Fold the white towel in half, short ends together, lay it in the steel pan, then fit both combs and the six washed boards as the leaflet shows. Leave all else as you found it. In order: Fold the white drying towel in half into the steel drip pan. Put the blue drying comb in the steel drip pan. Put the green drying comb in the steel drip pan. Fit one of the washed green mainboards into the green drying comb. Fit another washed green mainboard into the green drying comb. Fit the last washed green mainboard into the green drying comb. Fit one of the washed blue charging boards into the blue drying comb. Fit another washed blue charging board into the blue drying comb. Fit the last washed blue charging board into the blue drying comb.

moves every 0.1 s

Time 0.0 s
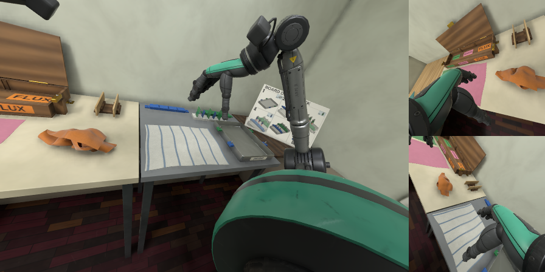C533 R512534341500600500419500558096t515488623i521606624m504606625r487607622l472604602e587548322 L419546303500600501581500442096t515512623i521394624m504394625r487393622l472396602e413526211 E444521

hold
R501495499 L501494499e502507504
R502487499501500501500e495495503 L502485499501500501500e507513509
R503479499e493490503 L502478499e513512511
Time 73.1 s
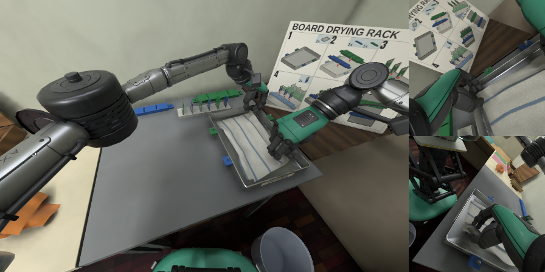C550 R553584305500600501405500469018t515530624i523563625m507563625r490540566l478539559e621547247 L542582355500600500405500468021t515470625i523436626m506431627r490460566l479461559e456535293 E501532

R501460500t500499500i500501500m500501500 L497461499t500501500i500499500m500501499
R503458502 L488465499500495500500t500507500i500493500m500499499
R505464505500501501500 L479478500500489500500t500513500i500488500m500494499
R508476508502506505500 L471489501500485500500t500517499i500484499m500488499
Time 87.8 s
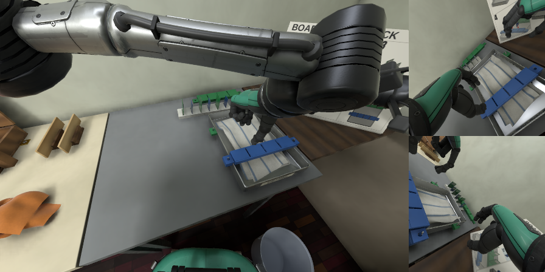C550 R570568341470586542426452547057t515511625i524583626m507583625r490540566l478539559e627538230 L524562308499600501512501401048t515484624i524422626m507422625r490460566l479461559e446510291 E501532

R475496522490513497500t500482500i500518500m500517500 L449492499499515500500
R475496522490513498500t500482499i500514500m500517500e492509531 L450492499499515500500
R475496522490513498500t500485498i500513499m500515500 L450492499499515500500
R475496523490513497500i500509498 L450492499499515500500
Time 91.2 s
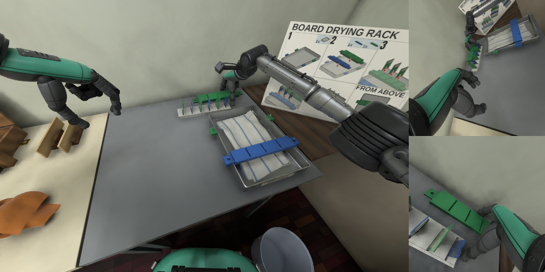C550 R522590385499600500470500595096t515488623i524606624m507606626r490540566l478539559e573547289 L441549307500600500433500425048t515484624i524422626m507422625r490460566l479461559e371529231 E501532

R504500488
R503500491500500500500t500507502m500497500
Rt500513502m500492500
R500500500t500515501m500489499
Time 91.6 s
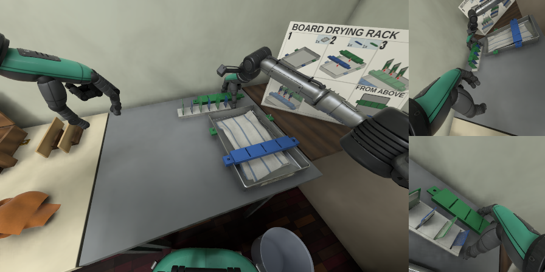C550 R524590382499600500470499595096t515494625i524606624m507604626r490540566l478539559e578548287 L441549307500600500433500425048t515484624i524422626m507422625r490460566l479461559e371529231 E501532

R499499502t500511500m500502500
R499499503t500509499m500505500
R499499503t500511500
R499499503t500514500
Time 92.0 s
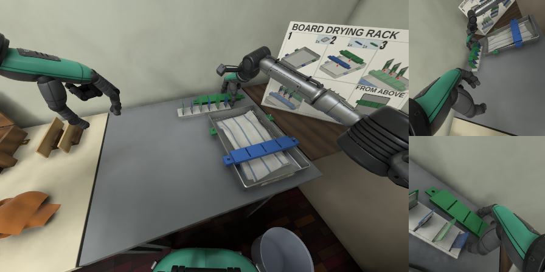C550 R523590383499600500470500595081t515509624i524606624m507605625r490540566l478539559e576548288 L441549307500600500433500425048t515484624i524422626m507422625r490460566l479461559e371529231 E501532

R499499503t500507500i500499500m500499500
R499499503t501513498i500492502m500492500r500500499l501500499
R499499503t500504500i500498501m500498500r500499500l501500500
R499499503t500505500i500497499m500495500r500499500
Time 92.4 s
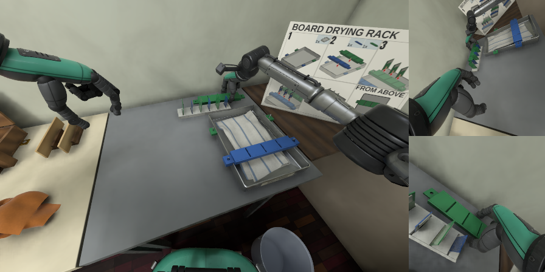C550 R523590384499600500470500595063t516521624i523598627m507600625r490540566l479539559e575547288 L441549307500600500433500425048t515484624i524422626m507422625r490460566l479461559e371529231 E501532

R499500503i500495499m500492500r500500501
R499500503i500492499m500488500r500501500
R499500502i501491499m500488500
R499499503t500496500i501490500m500488500
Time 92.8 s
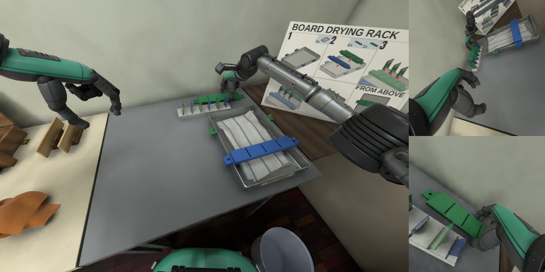C550 R522590385499600500470500595052t515522624i523590625m507589625r490540566l479539559e573547289 L441549307500600500433500425048t515484624i524422626m507422625r490460566l479461559e371529231 E501532

R499499503i500489500m500488500
R499500503i500488500m500488500
R499500503t500506499i500499500m500498499
R499500503t502526494i499494499m499494498r500500498l500500498
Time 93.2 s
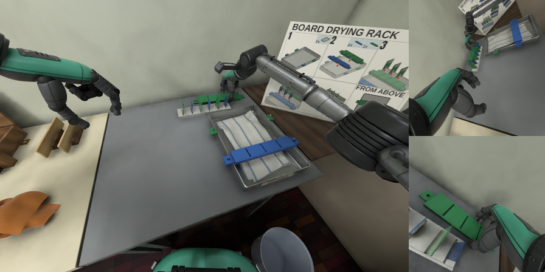C550 R522590387499600500470500595047t515516624i524580626m507578626r490541566l479539559e571547289 L441549307500600500433500425048t515484624i524422626m507422625r490460566l479461559e371529231 E501532

Rt504542486i498487498m499487496r500500497
R500499502t505543483i498480497m499481494l500500497
Rt505542483i498476496m500477493r500500497
Rm500476493r500500497l501501498
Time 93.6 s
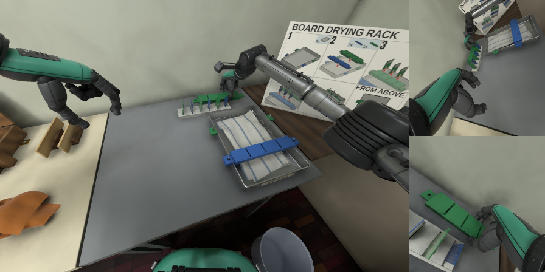C550 R522590388499600500470500595044t515523624i523582625m506581625r490540563l479539556e570546290 L441549307500600500433500425048t515484624i524422626m507422625r490460566l479461559e371529231 E501532

Rr500500497l501501498
Rt504542482m499477493r500500497l500501498
hold
Rr500501497l500500498
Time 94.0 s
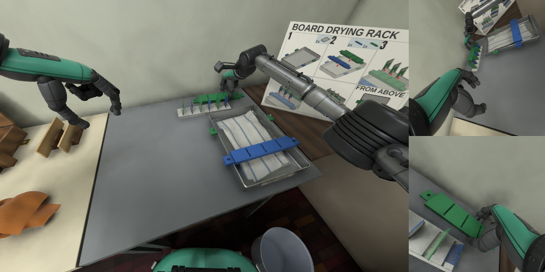C550 R522590388499600500470500595044t515522624i523581626m506580625r490540559l479541554e570546290 L441549307500600500433500425048t515484624i524422626m507422625r490460566l479461559e371529231 E501532

hold
Rl500501498
Rr499501498
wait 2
R500495499
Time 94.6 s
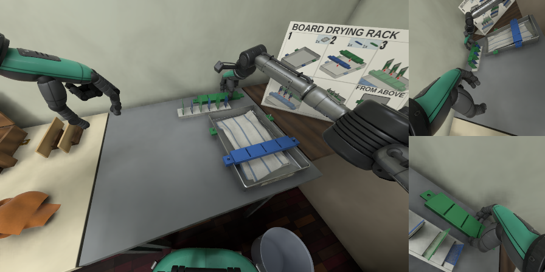C550 R522590388499600500470500595044t515522624i523581626m506580625r490542556l478542551e570546290 L441549307500600500433500425048t515484624i524422626m507422625r490460566l479461559e371529231 E501532

R500491499
R500484499
R500476498e504488501
R500466498e503483502
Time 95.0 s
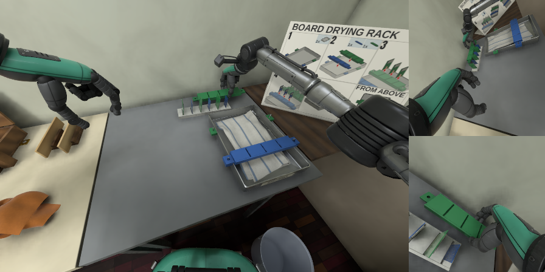C550 R522583387500600500470500595044t515522624i523581626m506580625r490542556l478542551e571543290 L441549307500600500433500425048t515484624i524422626m507422625r490460566l479461559e371529231 E501532

R500461499e500482502
R500462499e498482502
R500468499
R500480499
